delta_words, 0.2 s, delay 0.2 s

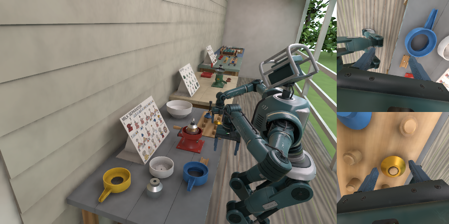R 425 743 1558, 1 100 -1, 98 0 18, 77. L 299 576 886, 0 100 1, -95 -1 33, 85. Base. Camera 1497, 2 40 92, 100 -4 0

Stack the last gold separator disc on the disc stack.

R down 4 tipaway 0 close 23 L right 0 B500500500
